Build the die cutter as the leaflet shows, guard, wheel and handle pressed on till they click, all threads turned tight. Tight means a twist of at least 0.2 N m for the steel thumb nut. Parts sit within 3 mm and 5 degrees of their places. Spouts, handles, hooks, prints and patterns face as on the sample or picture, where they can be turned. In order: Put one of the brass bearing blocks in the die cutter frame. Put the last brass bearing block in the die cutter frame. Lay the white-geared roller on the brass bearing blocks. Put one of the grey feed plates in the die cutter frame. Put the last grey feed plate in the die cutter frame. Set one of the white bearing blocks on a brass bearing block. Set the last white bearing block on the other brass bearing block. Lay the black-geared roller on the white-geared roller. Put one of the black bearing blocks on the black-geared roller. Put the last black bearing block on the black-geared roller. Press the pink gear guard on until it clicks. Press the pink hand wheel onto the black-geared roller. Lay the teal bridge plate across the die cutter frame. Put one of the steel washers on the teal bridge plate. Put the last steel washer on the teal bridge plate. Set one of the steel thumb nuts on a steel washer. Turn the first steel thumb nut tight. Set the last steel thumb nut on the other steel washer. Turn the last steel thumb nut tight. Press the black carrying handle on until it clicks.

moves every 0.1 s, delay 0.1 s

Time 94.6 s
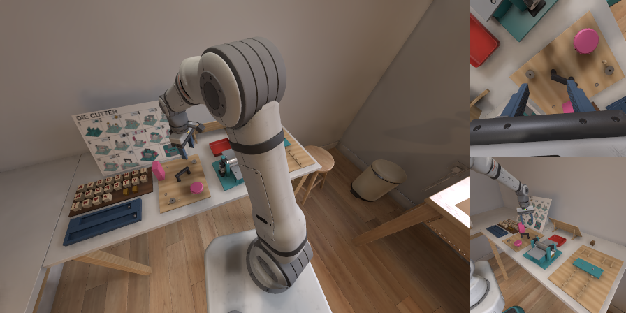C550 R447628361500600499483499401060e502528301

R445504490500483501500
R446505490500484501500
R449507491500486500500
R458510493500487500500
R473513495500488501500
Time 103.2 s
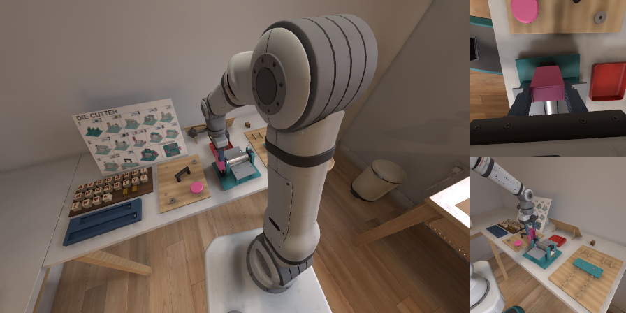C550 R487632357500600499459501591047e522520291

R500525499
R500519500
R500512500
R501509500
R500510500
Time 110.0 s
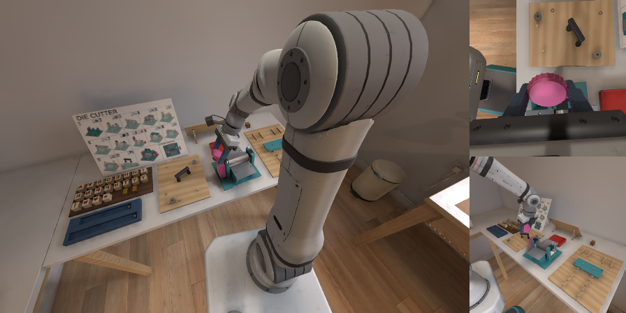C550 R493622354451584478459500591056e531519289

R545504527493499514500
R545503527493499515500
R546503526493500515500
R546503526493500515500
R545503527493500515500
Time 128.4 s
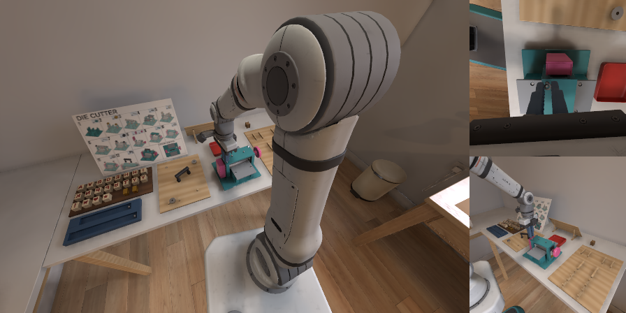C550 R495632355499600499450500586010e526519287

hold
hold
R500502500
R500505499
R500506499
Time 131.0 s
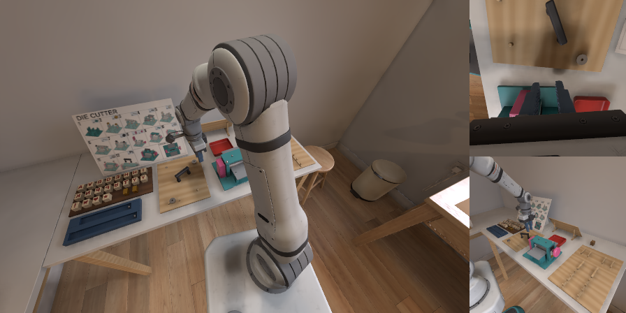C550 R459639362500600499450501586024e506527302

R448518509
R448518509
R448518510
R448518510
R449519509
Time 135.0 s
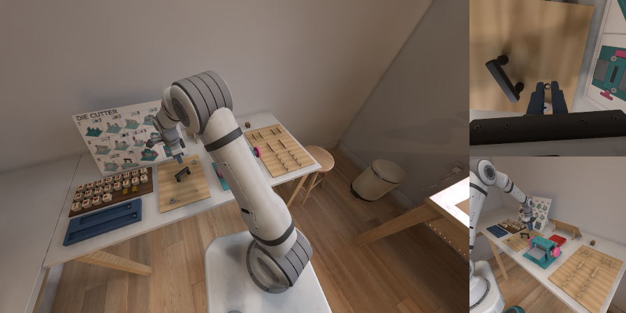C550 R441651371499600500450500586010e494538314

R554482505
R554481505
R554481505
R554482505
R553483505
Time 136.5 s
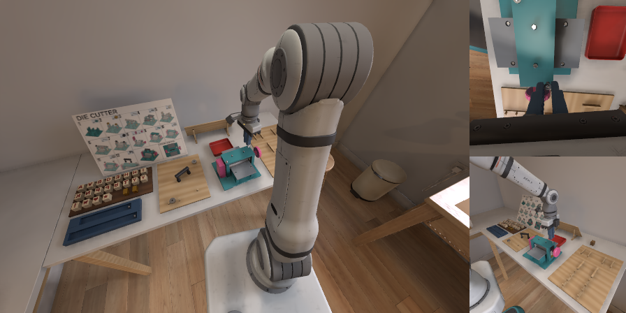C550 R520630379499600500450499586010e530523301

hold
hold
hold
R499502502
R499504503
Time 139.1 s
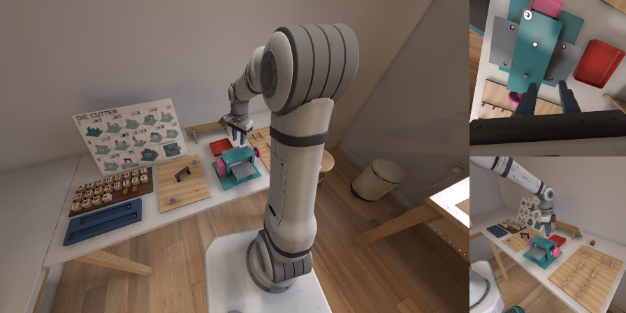C550 R501630378500600500418500558040e524524302

R455518498500481501500
R455518498500481501500
R455518497500481501500
R455518498500481500500
R456518498500481500500
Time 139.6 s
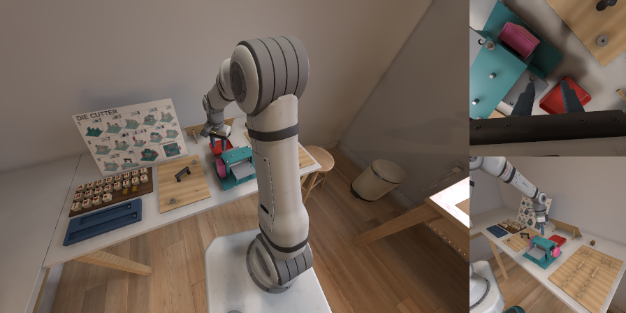C550 R480639377500600499404500530040e513529309

R455518498500482501500
R455518497500483501500
R456520497500483500500
R460521498500483500500
R472520499500485501500
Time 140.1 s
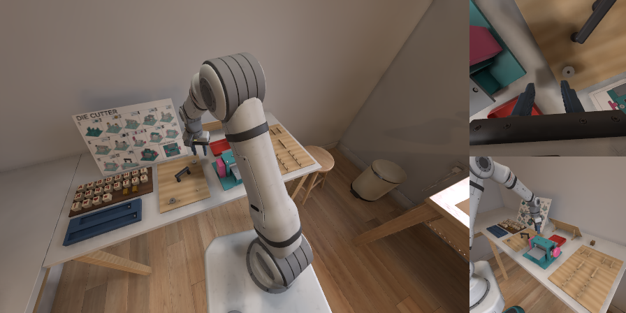C550 R455650376500600499400500494040e499537316

R485516499500488501500
R495509499500493501500
R499503500
hold
R501500500500500500500
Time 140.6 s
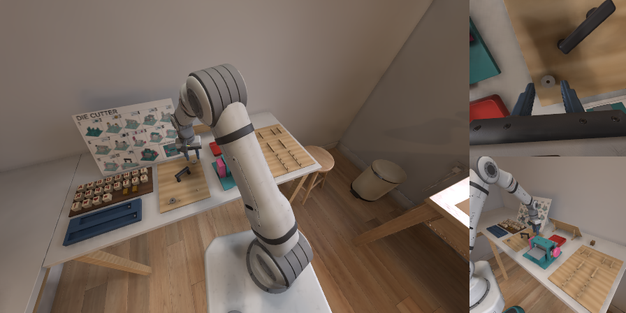C550 R451655376499600499402499483040e496540318

R500501500
R499509501
R499518501
R499521501
R499516501
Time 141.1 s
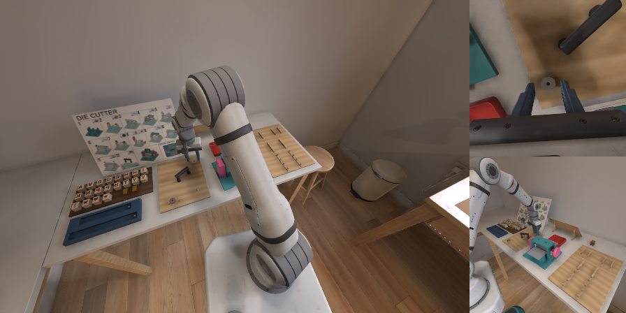C550 R450661376500600499402499483040e494542320

R500509500
hold
hold
R500499499500500500460
hold
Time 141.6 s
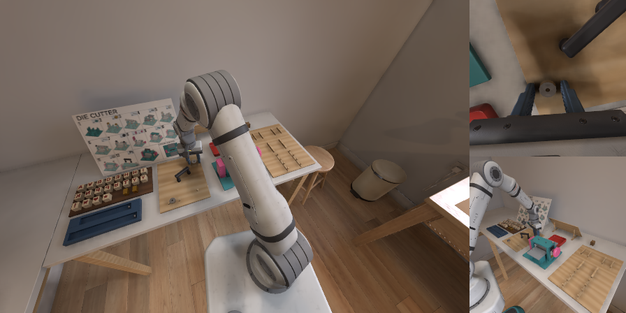C550 R450663376499600499402499483040e493543321

hold
hold
hold
hold
R501498500500499500500
R502488500500496500500
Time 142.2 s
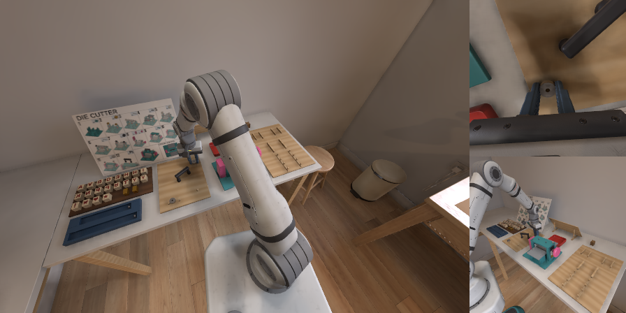C550 R450663376500600499402499483023e494543321

R504476501500492500500
R514467501500487500500
R525466501500483500500
R538469501500482500500
R546473502500482500500
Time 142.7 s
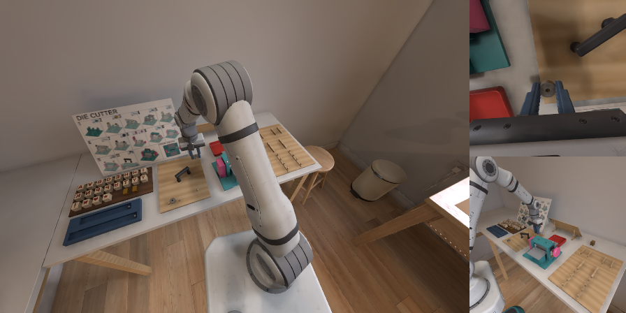C550 R458649377499600499407499462023e503535315

R550477502500482500500
R552479502500482499500
R552480502500482499500
R552480502500482499500
R552480503500482500500
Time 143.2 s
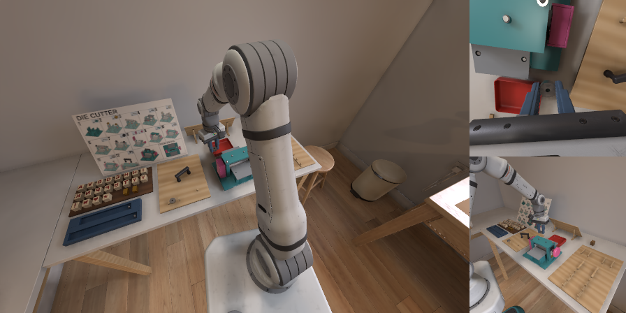C550 R487637378499600500427499432023e518527307

R552480502500481500500
R552480503500482499500
R551482502500483499500
R546489502500483499500
R538497502500483499500
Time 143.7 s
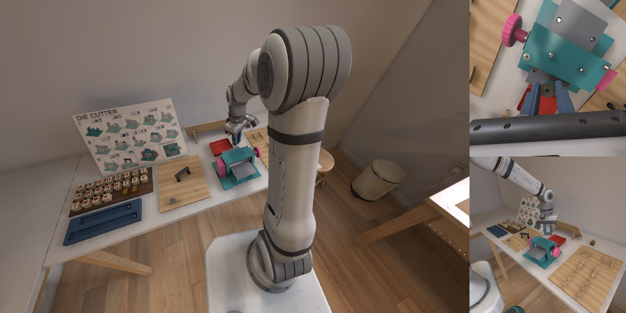C550 R511628379499600500449499414023e529522300

R524507501500485499500
R511513500500489500500
R503511500500494500500
hold
R500500500
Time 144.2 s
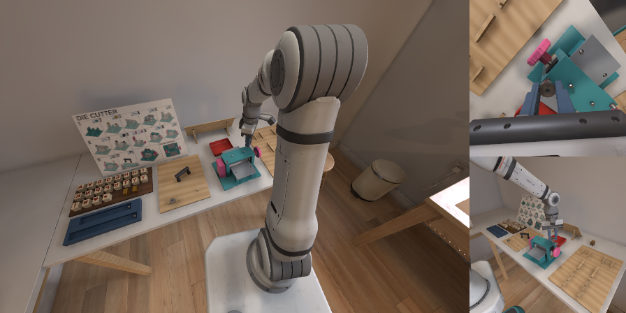C550 R520632380499600499467499405023e530523302

hold
R500500500
R500503500
R500505499
R500507499
R500507499
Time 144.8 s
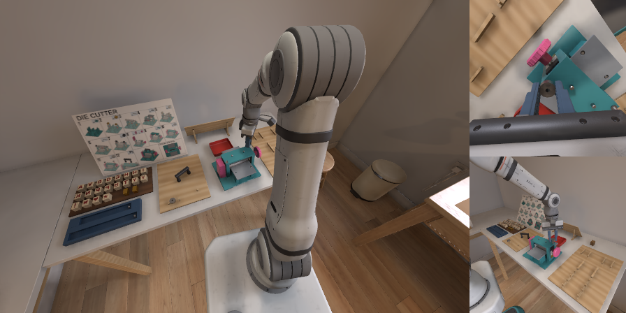C550 R520633379499600500467499406023e530523303

hold
R500501500
hold
hold
R500501500500522500500
R500501500500544500500
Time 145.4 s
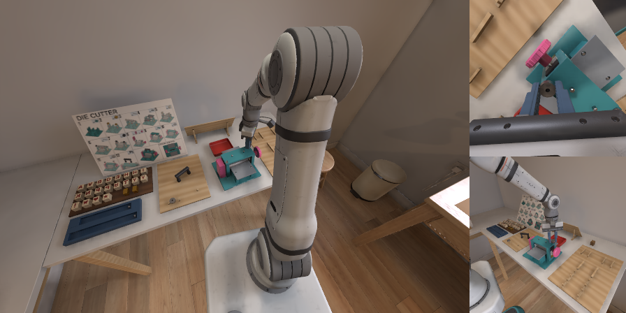C550 R520634379499600500465499406023e530524303

R500501500500554500500
R500501500500555500500
R500501500500555500500
R500501500500556500500
R500501500500556500500
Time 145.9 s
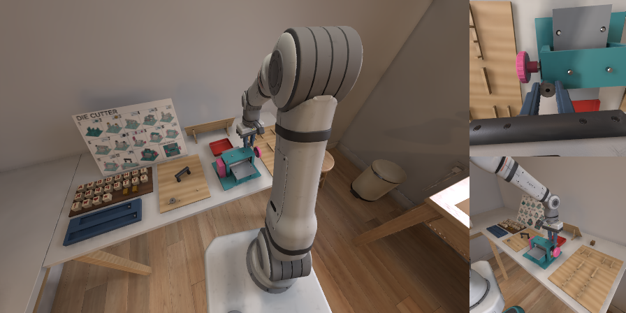C550 R520634379499600500401499485023e530524303

R500501500500556500500
R500501499500555500500
R500501499500555500500
R499501499500556500500
R499501499500556500500
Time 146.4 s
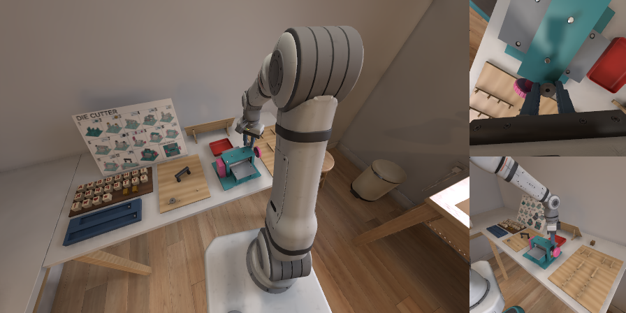C550 R520634379499600500426499567023e530523303

R499501499500556500500
R499500499499555500500
R499500500499555500500
R499500500500556500500
R499500500500556500500
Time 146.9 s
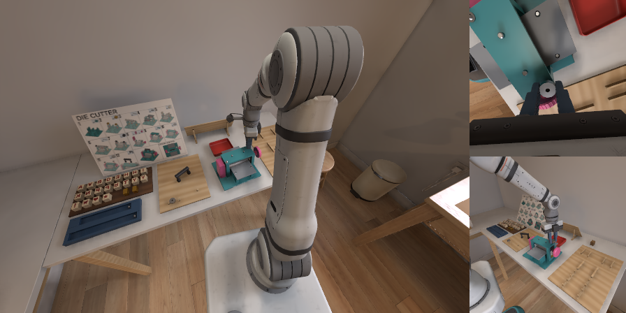C550 R520634379499600500516500599023e530523303

R499500500500555500500
R499500500500555500500
R499500500500552500500
R499500500500534500500
hold
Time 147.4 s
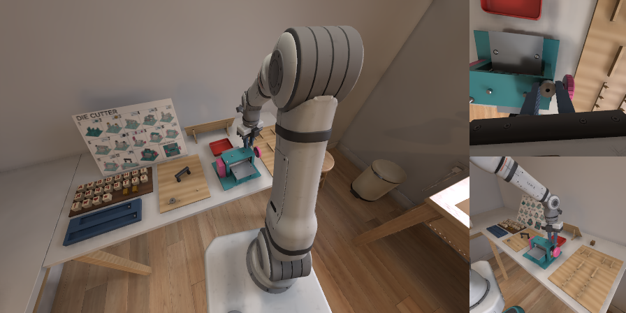C550 R520635379500600500590500543023e530523303

hold
hold
R499500500499500500510
R499500500499500500509
hold
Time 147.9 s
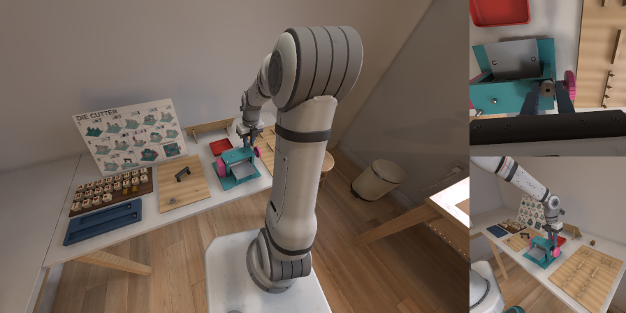C550 R520635379500600499591500541024e530524303

hold
hold
hold
R500500500500488500500
R501500500500466501500
R501500499500449501500
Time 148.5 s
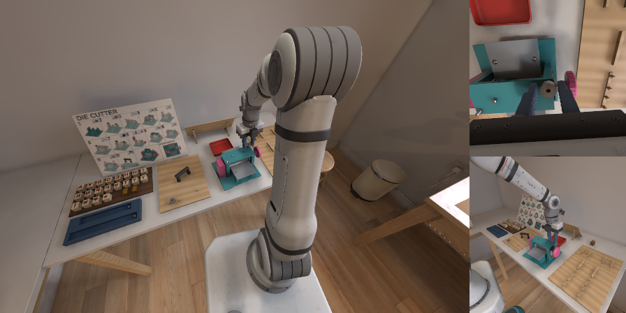C550 R520635379499600499580501560032e530524304

R501500499500443500500
R500500500500442500500
R500500500500442500500
R500500500500442500500
R500499500500442501500
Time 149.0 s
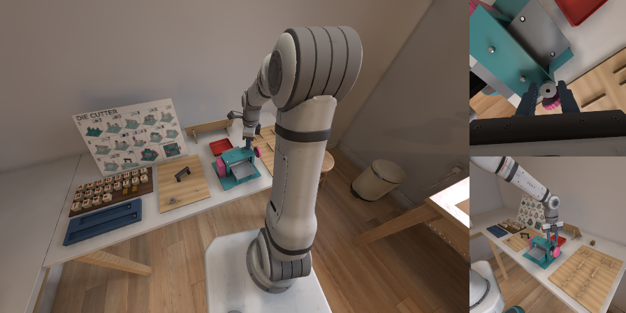C550 R520635379500600500489500599032e530524303

R500499500500442501500
R500500500500442500500
R500500500500442500500
R500500500500442500500
R500500500500442500500
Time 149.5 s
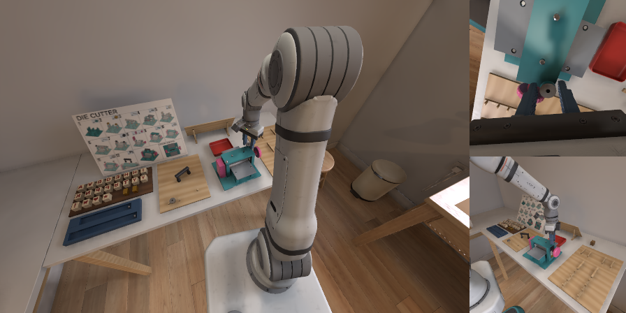C550 R520635379499600500409500541032e530523303

R500500500500442500500
R500500501500442500500
R500500500500442500500
R500500500500442500500
R500500500500442500500
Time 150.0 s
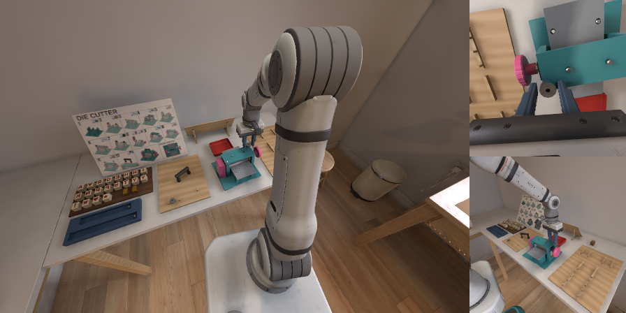C550 R520635379499600500414499450032e530524303

R500500500500442500500
R500500500500442500500
R500499500500442500500
R500499500500443500500
R500500500500443500500
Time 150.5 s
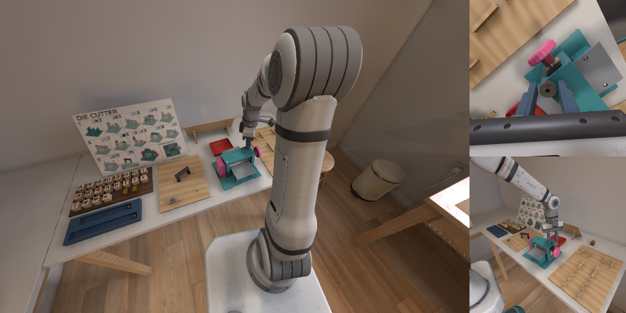C550 R520635379499600500500500400032e530524303

R500500499500442500500
R500500499500442500500
R500500500500442500500
R500500500500454500500
R500500500500477500500
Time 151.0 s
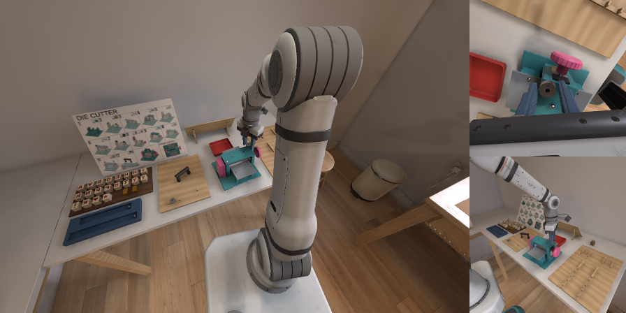C550 R520635379500600500586500449032e530524303

R500499500500494500500
hold
R500500500
R500500499500500500468
hold
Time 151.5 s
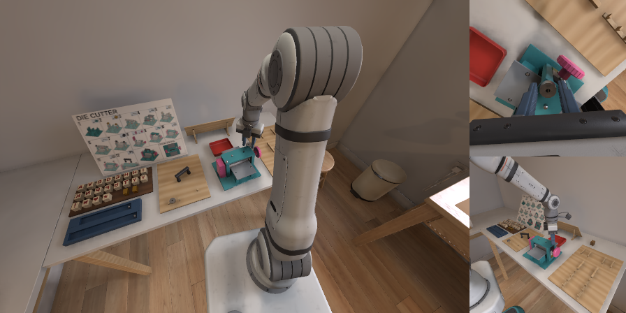C550 R520635379500600500591500459032e530523303

hold
hold
hold
hold
R500500500500512500500
R500500501500535500500
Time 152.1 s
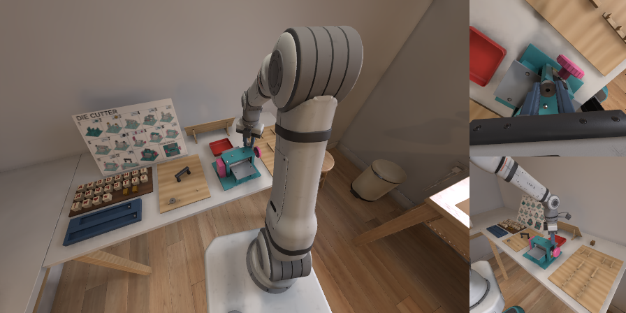C550 R520635379500600500589500454023e530523303

R500500501500552500500
R500500501500557500500
R500500501500558500500
R500500500500558500500
R500500500500558500500
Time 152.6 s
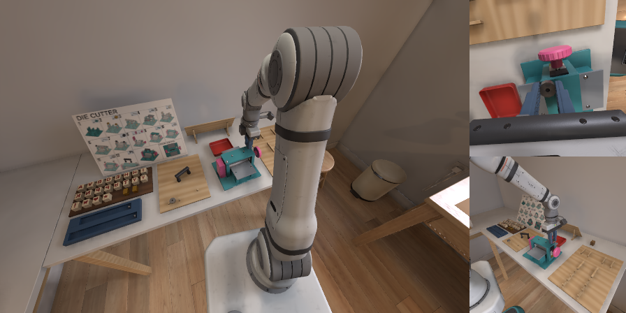C550 R520635379499600500510500400023e530524303

R500500500500558500500
R500500500500558500500
R500500500500558500500
R500500500500558500500
R500500500500558500500
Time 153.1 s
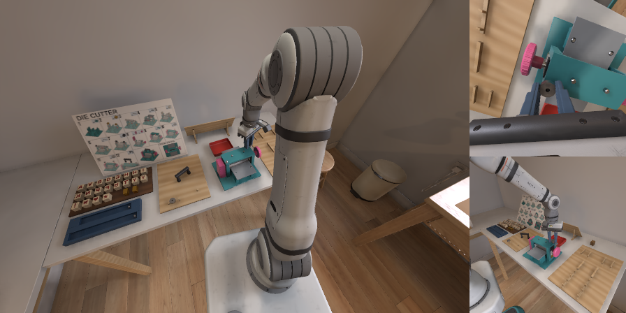C550 R520635379499600500419499442023e530524303

R500500500500558500500
R500500499500558500500
R500500499500558500500
R500500499500558500500
R500500499499558500500
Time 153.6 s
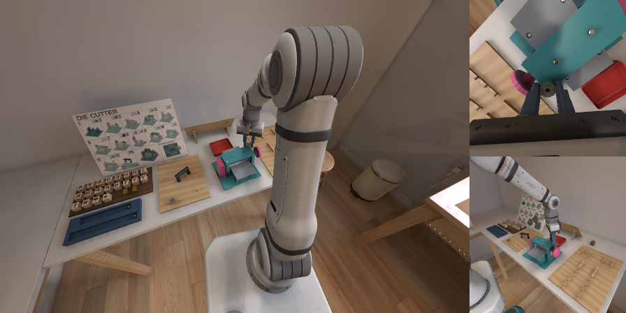C550 R520635379499600500414499551023e530524303

R500500499499558500500
R500500499500558500500
R500500499500558500500
R499500499499558500500
R499500499499558500500
